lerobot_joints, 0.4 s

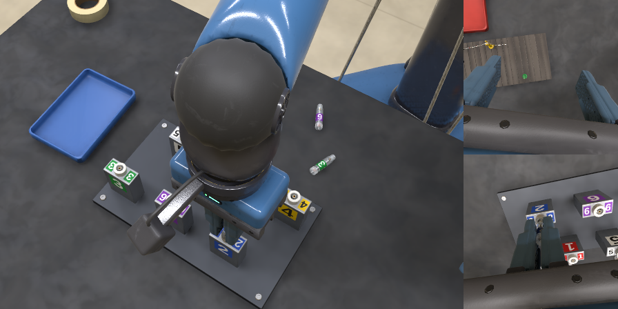R joints -22 56 34 0 -90 -168, 671 28 96, 0 0 -100, 18 -98 0, 9. L joints 11 8 117 7 -95 164, 556 282 139, 51 -3 -86, -12 -99 -4, 94. Torso joints 665. Camera 823 169 595, -37 -34 -86, -69 73 1
{"right_j1.pos": -22.4, "right_j2.pos": 55.8, "right_j3.pos": 34.3, "right_j4.pos": 0.1, "right_j5.pos": -89.9, "right_j6.pos": -167.8, "right_grip.pos": 10, "left_j1.pos": 11.4, "left_j2.pos": 8.3, "left_j3.pos": 117.3, "left_j4.pos": 7.4, "left_j5.pos": -95.4, "left_j6.pos": 164.1, "left_grip.pos": 100, "t1.pos": 665.3}

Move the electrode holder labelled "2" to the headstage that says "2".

{"right_j1.pos": -22.3, "right_j2.pos": 56.2, "right_j3.pos": 32.3, "right_j4.pos": 0.1, "right_j5.pos": -88.3, "right_j6.pos": -167.8, "right_grip.pos": 7, "left_j1.pos": 11.4, "left_j2.pos": 8.3, "left_j3.pos": 117.3, "left_j4.pos": 7.4, "left_j5.pos": -95.4, "left_j6.pos": 164.1, "left_grip.pos": 100, "t1.pos": 665.3}
